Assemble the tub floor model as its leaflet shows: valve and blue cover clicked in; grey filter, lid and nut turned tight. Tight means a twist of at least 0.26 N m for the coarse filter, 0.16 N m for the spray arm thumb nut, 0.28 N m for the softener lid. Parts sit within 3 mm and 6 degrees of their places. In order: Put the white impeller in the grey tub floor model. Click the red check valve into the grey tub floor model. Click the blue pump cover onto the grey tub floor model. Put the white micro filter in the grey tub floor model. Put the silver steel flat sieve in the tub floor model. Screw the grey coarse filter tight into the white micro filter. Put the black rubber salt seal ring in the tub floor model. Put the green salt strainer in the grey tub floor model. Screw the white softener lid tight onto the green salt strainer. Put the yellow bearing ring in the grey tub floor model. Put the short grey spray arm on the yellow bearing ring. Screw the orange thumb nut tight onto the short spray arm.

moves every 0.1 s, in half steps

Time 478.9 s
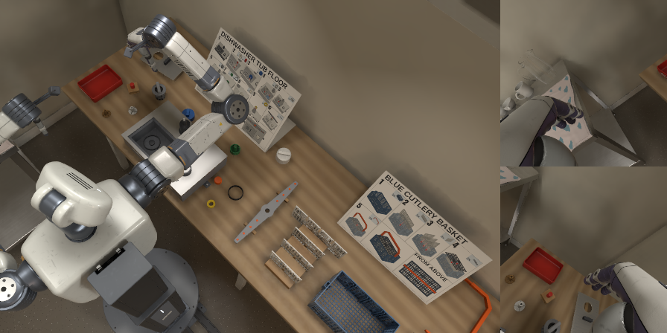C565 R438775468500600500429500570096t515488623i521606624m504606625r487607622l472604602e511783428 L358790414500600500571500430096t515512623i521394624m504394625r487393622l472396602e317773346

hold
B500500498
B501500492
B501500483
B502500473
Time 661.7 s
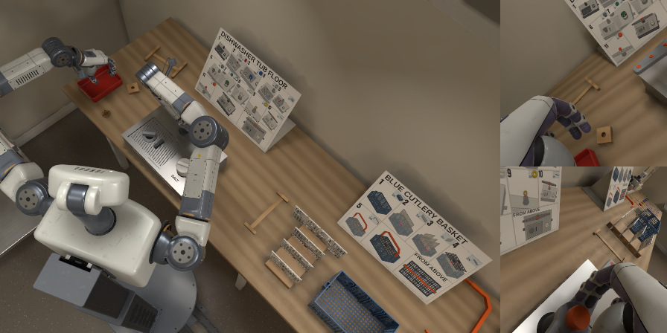C565 R469829446500600500590500457039t515520624i524574626m506574625r490540564l478540557e496767394 L396816478500600500426500433046t515484624i524422625m506423625r490460566l479461559e317769407

R500500500500402500500r500500502l501500502
R500498500500388500500e564466477
R500498500500386500500
R500500498500384500500l500500501
R500500498500384500500
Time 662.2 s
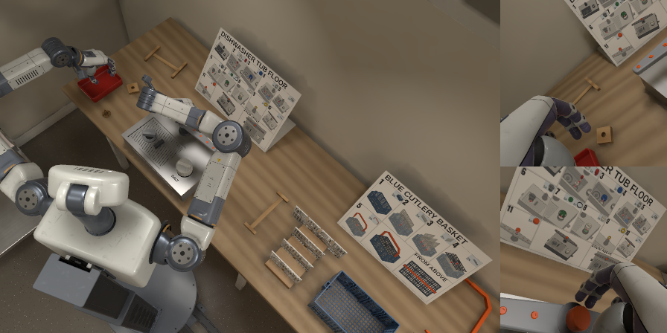C565 R469829446500600500586500552038t515520624i524574626m506573625r490541566l479539559e513763389 L395816478500600500426500433046t515484624i524422625m506423625r490460566l479461559e317769407

R502500500500384500500
R502500500500386500500
R500500500500384500500e592510443
R500500500498382502500
R502500500500390502500
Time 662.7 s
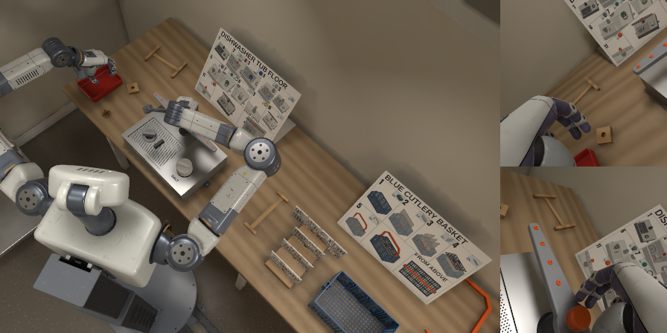C565 R469829445501600499502501600038t515520624i524574626m506573625r490541566l478539559e535764376 L396816478500600500426500433046t515484624i524422625m506423625r490460566l479461559e317769407

R502500502500402502500e556528459
R502500502500410502500
R500500504498414502500
R500500504498416502500
R500500502500418502500
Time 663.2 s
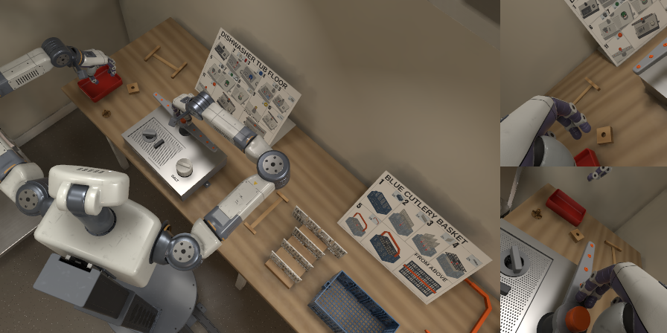C565 R469828446501600500432501573038t515520624i524574626m506573625r490541566l478539559e544773371 L396816478500600500426500433046t515484624i524422625m506423625r490460566l479461559e317769407

R502502502500414502500
R502502500500410500500
R500502500500402500500
R498500500500392500500
R498500502498384500500
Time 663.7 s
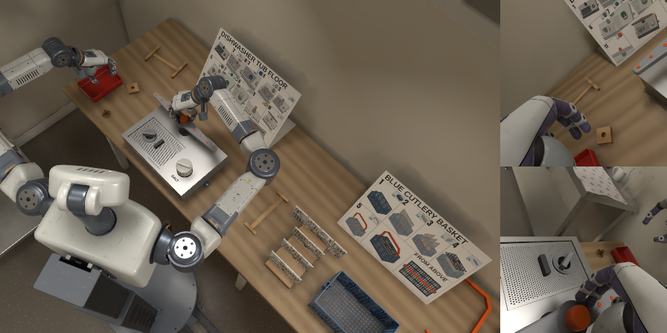C565 R469829446500600500400500498038t515520624i524574626m506573625r490541566l478539559e537786379 L396816478500600500426500433046t515484624i524422625m506423625r490460566l479461559e317769407

R498500502498382498500e395504571
R498500500500380498500
R500500500500382498500
R500500500500398498500e388482543 Le500500500
R500498500500416498500e409470529
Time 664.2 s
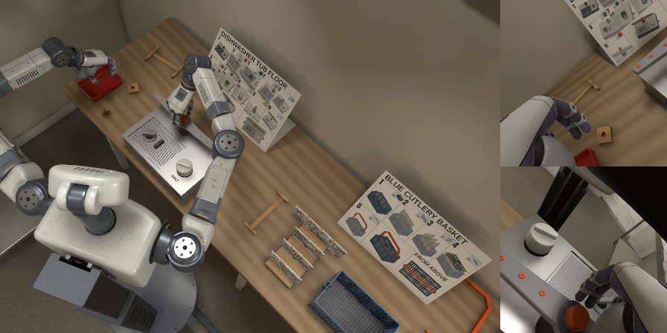C565 R469829446498600500444499417038t515520624i524574626m506573625r490541566l478539559e510786393 L396816478500600500426500433046t515484624i524422625m506423625r490460566l479461559e317769407

R502498500500448496500
Re471482507
hold
hold
hold
Rt500505500i500494500m500496500
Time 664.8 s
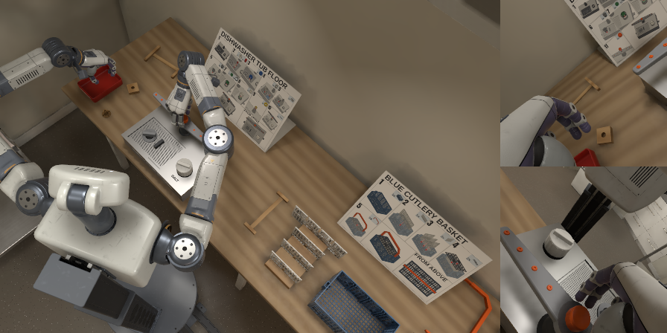C565 R470829446500600500458500409038t515520624i524574626m506573625r490541566l478539559e503782395 L396816478500600500426500433046t515484624i524422625m506423625r490460566l479461559e317768407

hold
Rt500504500i500494500m500495500
Rt500504500i500494500m500495500
Ri500494500m500496500
Rt500504500i500499499m500495500
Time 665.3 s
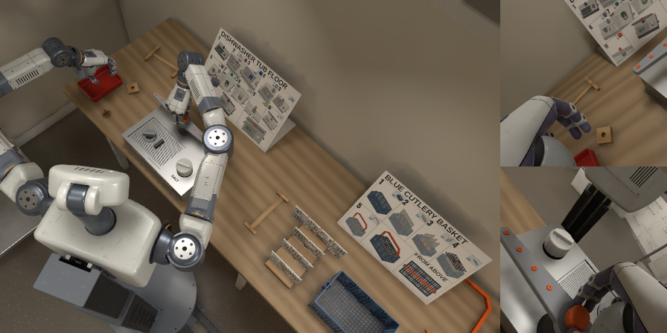C565 R469829446500600500458500409025t515526624i524566626m506566625r490541566l478539559e503782395 L396816478500600500426500433046t515484624i524422625m506423625r490460566l479461559e317768407

Rt500499500m500495500
Rt500505499i499494499m500498499
Rt501512497i498490499m500496498r500500497l501500498
Rt501515496i498490498m500495497
R500500502500506500500r500500497l501500497
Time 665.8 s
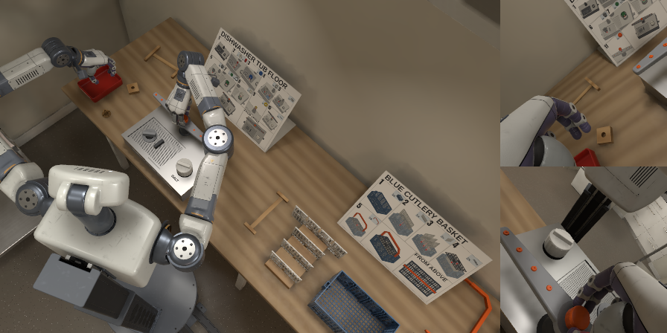C565 R469829446500600500458500409023t515527624i524565626m506565625r490541564l479540558e503782395 L396816478500600500426500433046t515484624i524422625m506423625r490460566l479461559e317768407

R500500502500528500500t501515496i499490497m500494498r500500497
R500500500502558500500l500500498
R500500500502586500500t502517496i498488497m500493498r500500497l500500498e595502469
R500500500502606502500t503519495m500492497l500501498
R500500502502616502500t504520494i497487496m500491497r500501497l500501498e620498440
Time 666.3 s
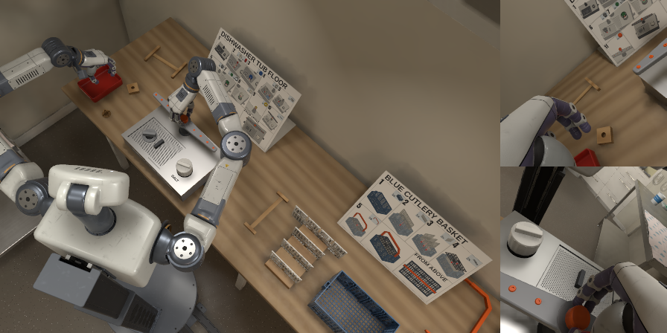C565 R469829446501600500418501443022t514528624i524564626m506564625r490540560l479540554e519783390 L396816478500600500426500433046t515484624i524422625m506423625r490460566l479461559e317768407

R500500502502620502500l500501498
R502500502500620502500r500501498l500501498e599476430
R502500500502614502500m499492497r500501498
R500500500502604502500e554436443
R500500500502596502500
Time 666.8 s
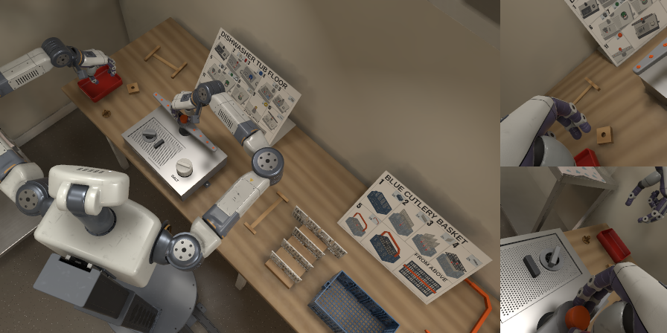C565 R469829446501600499407501538021t514527624i524564626m506564625r490542557l478541552e541776374 L396816478500600500426500433046t515484624i524422625m506423625r490460566l479461559e317769407

R500498500502588500500t504520494i498488496r499501499e506410469
R500498500502580500500t504518494i498489496m500493497l500500499
R500498500500574500500t504520494i498488496e471408489
R500498500500574500500t504515496i499491498m500495498e464426498
R500498500500576500500e473466507
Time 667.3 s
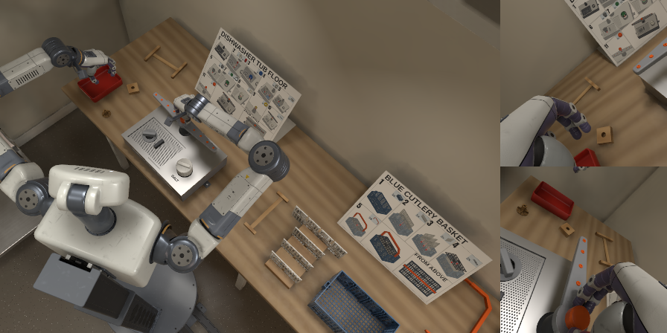C565 R469829446500600500453500588022t514527624i524564626m506564625r490543556l478541551e538755370 L396816478500600500426500433046t515484624i524422625m506423625r490460566l479461559e317769407

R500500500500576500500t503516495i498489497e486508518
R500500500500582500500t504520494i498488496m500492497
R500500500500598500500
R498498500500612500500t503516496i498490497m499494498
R498498500500618500500t503515496e407486553
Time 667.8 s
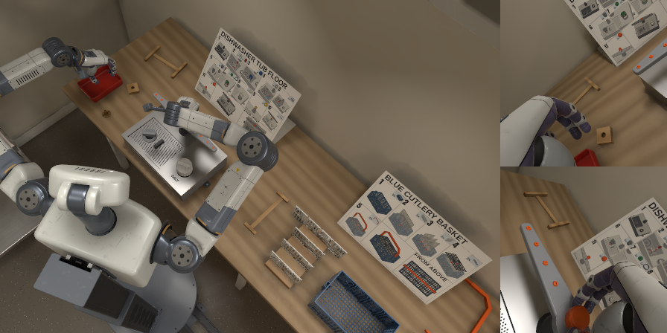C565 R470829446499600500529500596021t515527624i525564626m506564625r490543556l478541551e528753377 L396816478500600500426500433046t515484624i524422625m506423625r490460566l479461559e317769407

R498498500500618498500t504518495i498489497m499494497
R500498500500618498500t504520494m500493497e401502550
R500498500498618500500t504521494i498488497
R498498502498620500500i497488496
R498498502500620500500e441582547
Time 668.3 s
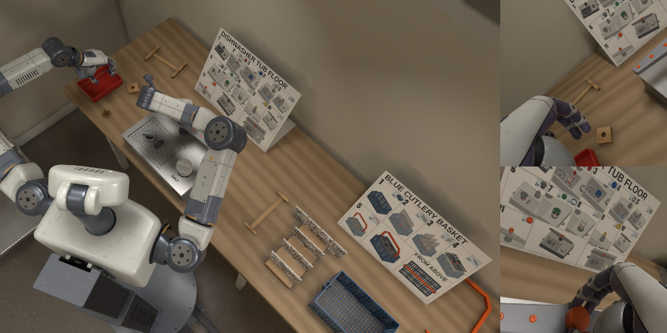C565 R470829446500600500596500526021t514527624i525563626m506563625r490543556l478541551e506756389 L396816478500600500426500433046t515484624i524422625m506423625r490460566l479461559e317769407

R498498500500618500500e456600541
R500500500498612502500e453566528
R500500500498592502500e449514512
R498498500500564502500e460492505
R498498500500534502500t507521493
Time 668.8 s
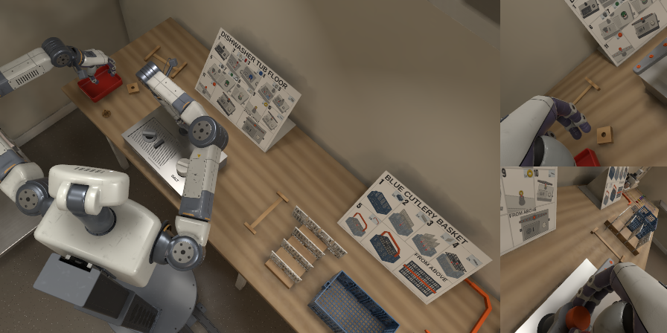C565 R469829446501600500584499446021t514528624i524564626m506564625r490543556l478541551e495768395 L396816478500600500426500433046t515484624i524422625m506423625r490460566l479461559e317769407

hold
hold
hold
Rt504517495i498489497m500493497
Rt501507499i499495499m500497499
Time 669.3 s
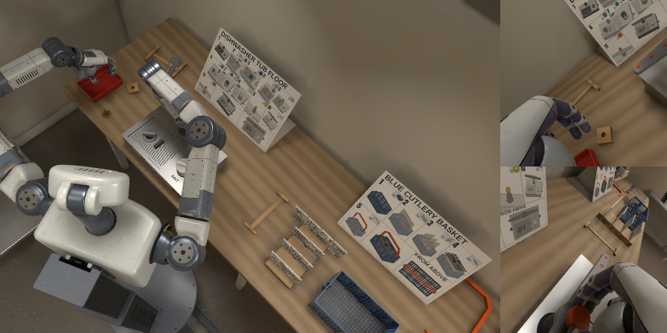C565 R469829446501600500581500442021t515528624i524565626m506564625r490543556l478541551e494768395 L396816478500600500426500433046t515484624i524422625m506423625r490460566l479461559e317769407

Rt500499500i500501500m500501500
Rt500497500i500502500m500503500
Rt500496500i500504500m500504500
Rt500492500i499510499m500508500r500500503l500499503
R500500500t500495500i499508499m500508500r500499504
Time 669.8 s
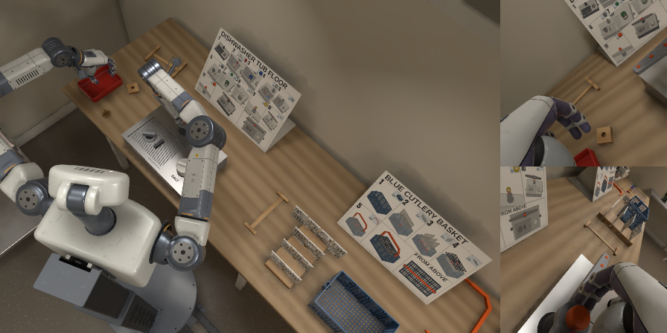C565 R469829446500600500581500442036t514521625i524573626m506572625r490542558l478541552e494768395 L396816478500600500426500433046t515484624i524422625m506423625r490460566l479461559e317769407

Ri500504500m500504500r500498507l501498506
Rt501500500i500499500l501499503
R500502500498480500500r500501503e510502499
R500502500498454500500r500500502l500500502e528508497
R500500498500424500500r500500502e552512494
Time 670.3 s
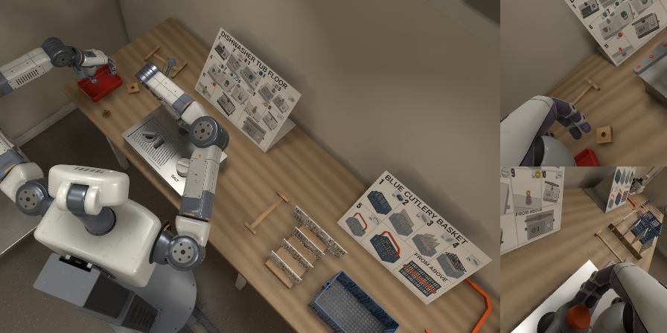C565 R469829446500600499591500459039t515520624i524573626m506574625r490541564l478539557e496768395 L396816478500600500426500433046t515484624i524422625m506423625r490460566l479461559e317769407

R502498500500402500500
R502498500500388500500r500499501l501500502e565462474
R500500500500384500500r500499501
R500500498500384500500
R500500498500386500500
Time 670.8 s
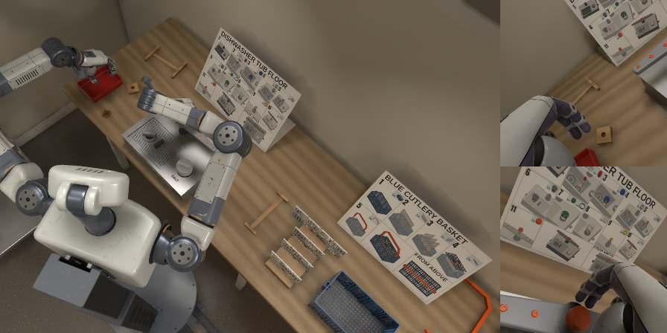C565 R469829446500600500585500553039t515520624i524573626m506574625r490540566l479539560e513763389 L395816478500600500426500433046t515484624i524422625m506423625r490460566l479461559e317769407

R502500500500386500500
R500500500500384502500
R500500500498382502500e592512443
R500500500500384502500
R502500500500394502500
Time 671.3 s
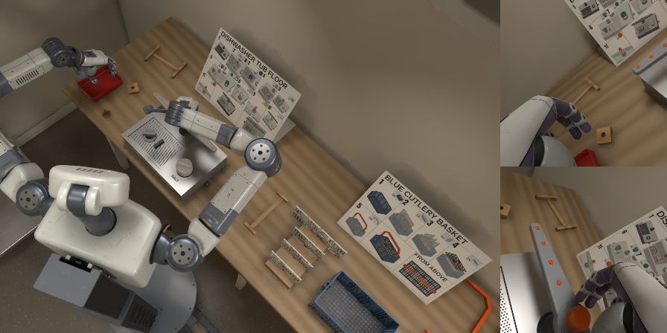C565 R469829445501600500501500600039t515520624i524573626m506574625r490540566l479539560e535764376 L396816478500600500426500433046t515484624i524422625m506423625r490460566l479461559e317769407

R502500500500402502500e552526462
R502500504500410502500
R502500504500414502500
R502500504498416502500
R500502502498416502500
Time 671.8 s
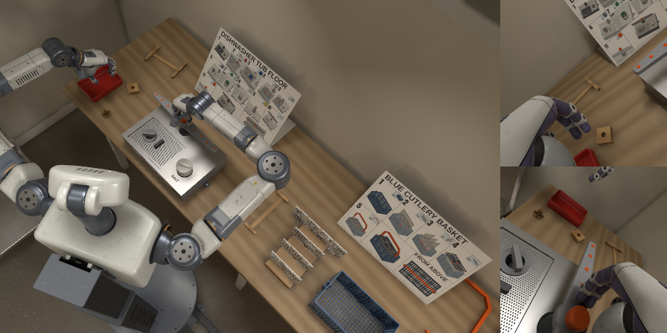C565 R469829446501600500431501572039t515520624i524573626m506574625r490540566l479539560e544773371 L396816478500600500426500433046t515484624i524422625m506423625r490460566l479461559e317769407

R500502502500414500500
R500502500500410500500
R500500500500400500500
R500500500498390500500
R498500502500384500500
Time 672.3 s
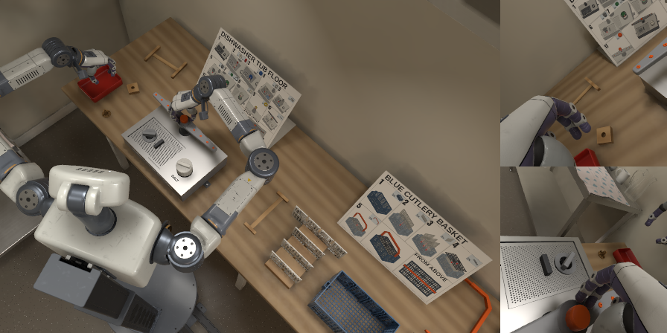C565 R470829446500600500400500495039t515520624i524573626m506574625r490540566l479539560e536786379 L396816478500600500426500433046t515484624i524422625m506423625r490460566l479461559e317769407

R498502502500382500500e397504568
R498502500500382498500
R500500498498384498500
R500498498498400498500
R500498500500422496500e413470528 Le500500498
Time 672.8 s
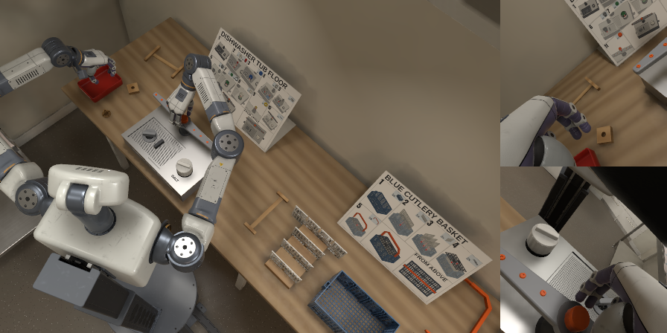C565 R469829446498600500445499416039t515520624i524573626m506574625r490540566l479539560e510786393 L395816478500600500426500433046t515484624i524422625m506423625r490460566l479461559e317768407

R502498502502452496500
hold
hold
R502500500500500498500
hold
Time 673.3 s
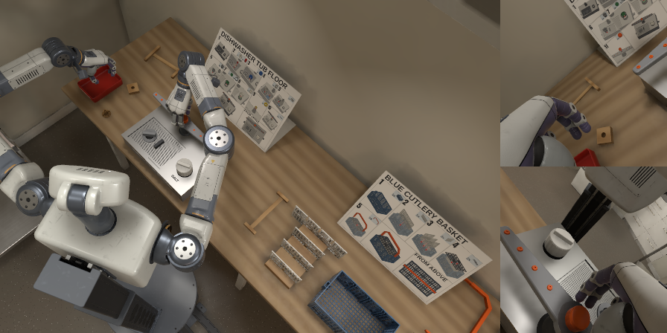C565 R470829446500600500458500409039t515520624i524573626m506574625r490540566l479539560e503783395 L396816478500600500426500433046t515484624i524422625m506423625r490460566l479461559e317768407

Rt500505500i500495500m501495500
hold
Rt500505500i500495500m500495500
Rt500504500i500495500m500495500
Rt500504500i500495500m500495500
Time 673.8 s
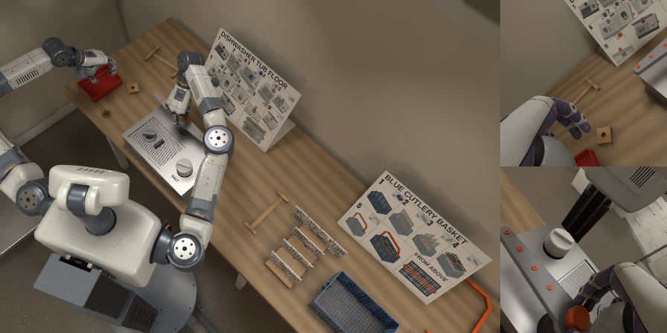C565 R469829446500600500458500409026t515526625i524566626m506567626r490540566l479539560e503783395 L396816478500600500426500433046t515484624i524422625m506423625r490460566l479461559e317768407

Rt499500500i500494500m500495500
Rt501510497i499495498m500495498r500500499l500500499
Rt502524492i498489496m499490495r500500497l500500497
Rt504535486i498484494m499485493
Ri498484494m499485493r500500497l501501497
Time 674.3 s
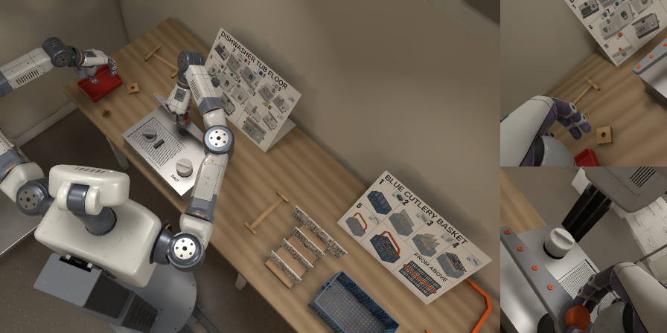C565 R470829446500600500458500409021t516529624i524564625m506565625r490540563l478539557e503783395 L396816479500600500426500433046t515484624i524422625m506423625r490460566l479461559e317768407

R498498500500508500500t503533486i497483494m500484493r500500497
R500498500500532500500l501501498e531494490
R500498500502560500500r500500497l500500498
R500500500502588500500
R500500500502608500500r500501497l500500498e617506452
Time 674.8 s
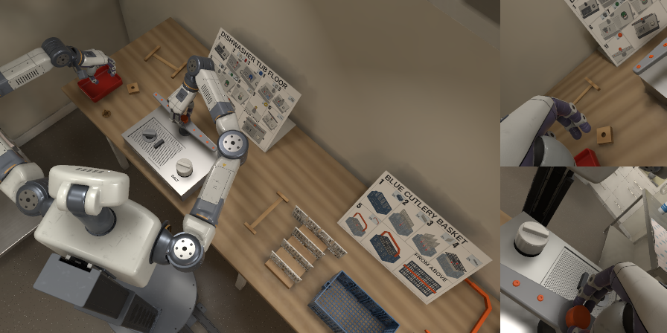C565 R469829446500600500422500437021t515529624i524564625m507565625r490540559l479540554e514783392 L396816478500600500426500433046t515484624i524422625m506423625r490460566l479461559e317768407

R500498502502618500500
R500498502502618500500e611484431
R500500502502618502500t503533486r500501499l500501498
R500498502502616502500
R500498502502604502500e552436446
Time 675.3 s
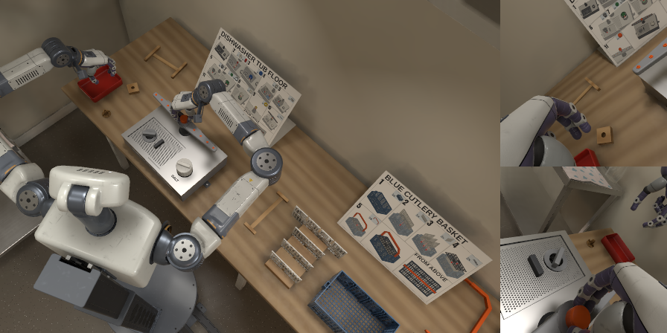C565 R469829446500600499405500532021t516529624i524564625m507565625r490541557l478541551e539779376 L396816478500600500426500433046t515484624i524422625m506423625r490460566l479461559e317769407

R500498502502594500500r500501499l500501500
R500498502502586500500e503404471
R500498502500580500500
R500498502500574500500
R500498500500574500500e468436500
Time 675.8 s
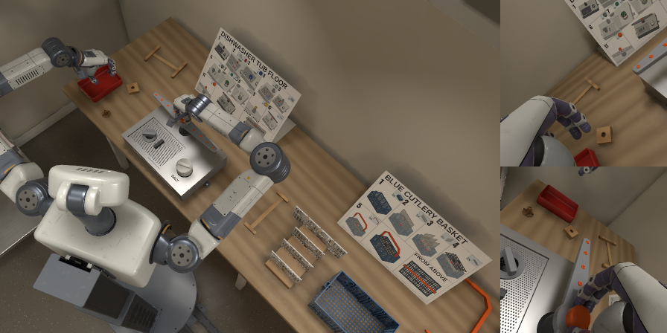C565 R469829446500600500448500586021t515529624i524564625m507565625r490542556l478542551e540758370 L396816478500600500426500433046t515484624i524422625m506423625r490460566l479461559e317768407

R500498500500576498500e477476511
R500498502500580498500e484510520
R500498502500588500500
R500498502500602500500
R500498502498612500500e419478550
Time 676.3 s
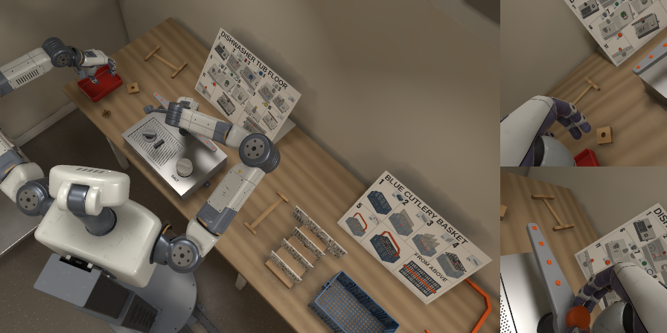C565 R469829446500600500523500597021t515528624i524564625m507565625r490542556l478542551e532756375 L396816478500600500426500433046t515484624i524422625m506423625r490460566l479461559e317768407

R500498502498618500500
R500498500500618500500e401492552
R500498500500620500500
R500498500498618500500
R500498500498618500500
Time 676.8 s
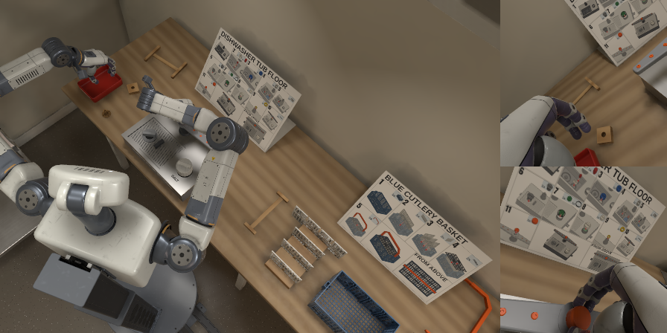C565 R469829446500600501595500532021t514528624i524563625m507565625r490542556l478542551e510756387 L396816478500600500426500433046t515484624i524422625m506423625r490460566l479461559e317768407

R500496500498616500500e442572541
R500498500498618500500e450588538
R502498496498606502500t511533486m498482492r500501499e452550524
R499496494500588500500e449508512
R497496494500558500500t517533486i498486495e462492504
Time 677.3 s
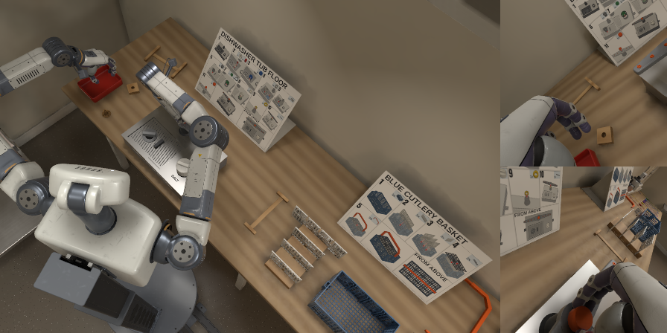C565 R470830446501600500585499447018t505530623i524561625m506565625r490543556l478542551e496768395 L396816479500600499426500433046t515484624i524422625m506423625r490460566l479461559e317768407

R498494496500530502500
Rt520533486
hold
Rt522533486i496487495
R498496496500504500500
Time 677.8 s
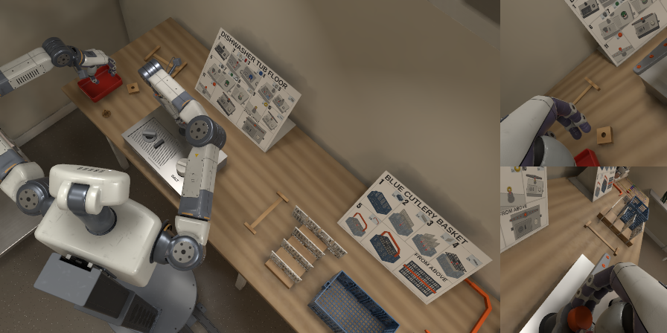C565 R470830446501600500581500441018t505530623i525561624m506565625r490543556l478542551e493768395 L396816479500600500426500433046t515484624i524422625m506423625r490460566l479461559e317768407

R498496496500520502500t523534485i496486495m499482492e490496501
R498496496500534502500e482492500
R498496496500530502500t524534485i496485494
hold
R498496498
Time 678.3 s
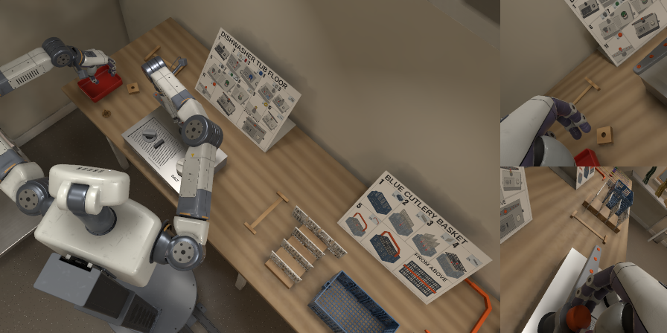C565 R469830446500600500571500429017t505531623i526562625m505565625r490543556l478542551e491767395 L396816479500600500426500433046t515484624i524422625m506423625r490460566l479461559e317768407

Ri495483493
hold
Rt514517495i497491497m500491496
Rt500501500i500500501m500499500
Rt500498500i500502500m500502500
Rt501496500i500504500m500504500
Rt504489500i500510499m500510499r500499502l500499501
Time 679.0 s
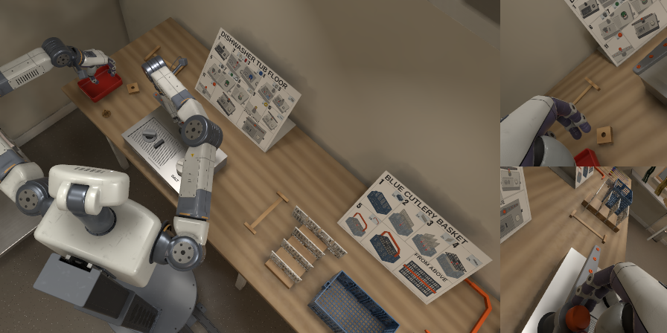C565 R469829446500600500570500428025t505527623i527566625m505569625r490543556l478542551e491767395 L396816478500600500426500433046t515484624i524422625m506423625r490460566l479461559e317768407

Rt508489501i499511500r500496503l501498505
Rt508494501i498507500m501503500r500498506l500499503
Ri498501500r500499504l501499505
R500484500t503501500r500500503l501499504e496486496
R500456500i499499500m500499500r500500502e485458490
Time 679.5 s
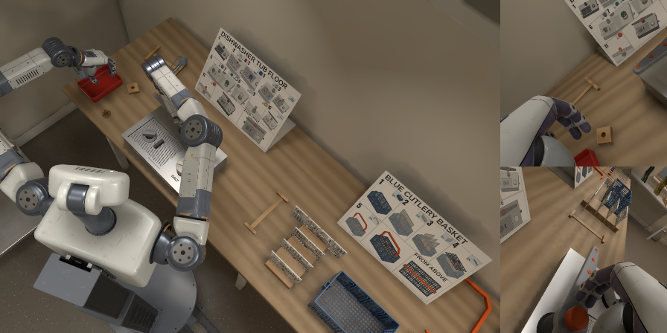C565 R469827446500600500570500428039t514520624i524573625m506574625r490540562l479540558e490766395 L396816478500600500426500433046t515484624i524422625m506423625r490460566l479461559e317768407

R512440481r500500502l500500502
R530446446r500500502e550418466
R552464411r500500502l500500501e564388442
R568482389r500500502e551368422
R573492379e542376411
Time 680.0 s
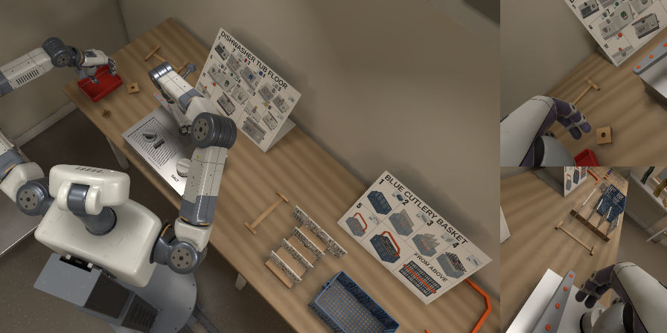C565 R480818428500600501570500428039t514520624i524573625m506574625r490540565l479539559e499743384 L396816478500600500426500433046t515484624i524422625m506423625r490460566l479461559e317768407

R572494375e540396409
R570496375e540414409
R571496379e540428409
R571496383e542442411
R569496385e542454411
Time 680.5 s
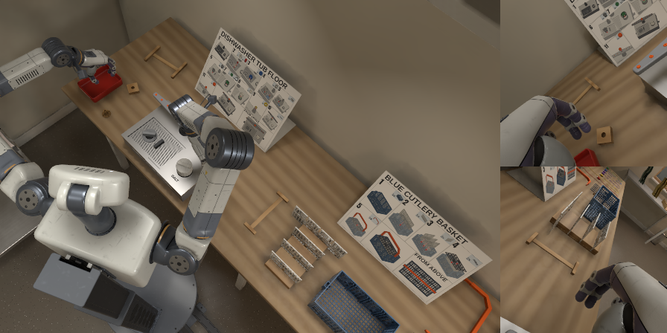C565 R498816398500600501570501428039t514520624i524573625m506574625r490540566l479539559e510722361 L396816478500600500426500433046t515484624i524422625m506423625r490460566l479461559e317768407

R557498401e539466421
R545498420e531478436
R530498448
hold
R504500496
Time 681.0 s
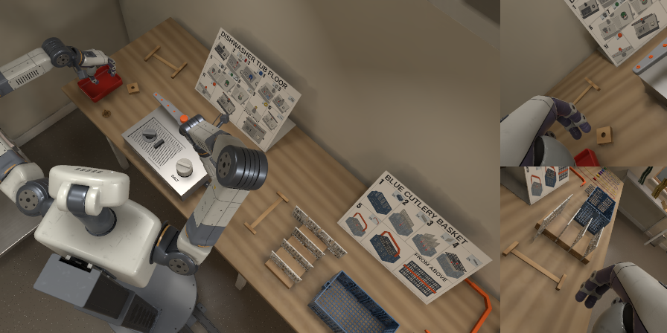C565 R506816383500600500570500428039t514520624i524573625m506574625r490540566l479539559e517716346 L396816478500600500426500433046t515484624i524422625m506423625r490460566l479461559e317768407

hold
hold
hold
hold
hold
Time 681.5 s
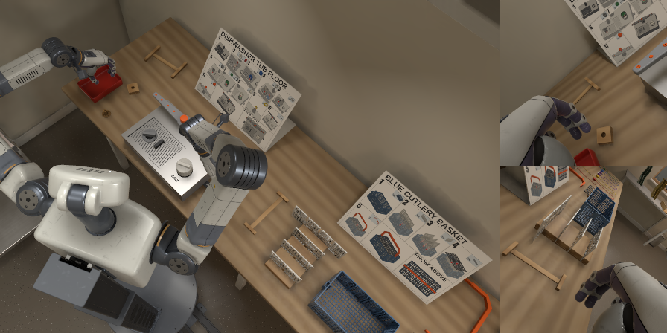C565 R506816383500600500570500428039t514520624i524573625m506574625r490540566l479539559e517716347 L396816478500600500426500433046t515484624i524422625m506423625r490460566l479461559e317768407

hold
hold
hold
hold
hold
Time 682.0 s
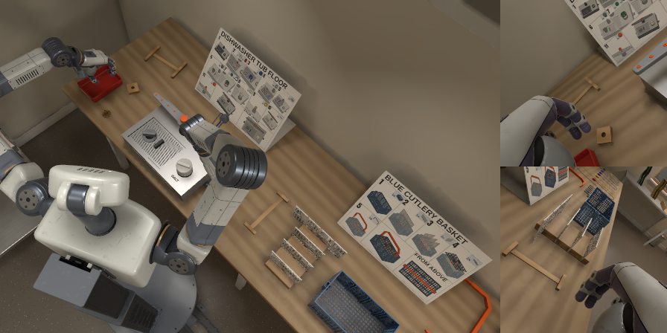C565 R506816383500600500570500428039t514520624i524573625m506574625r490540566l479539559e517716347 L396816478500600500426500433046t515484624i524422625m506423625r490460566l479461559e317768407

done
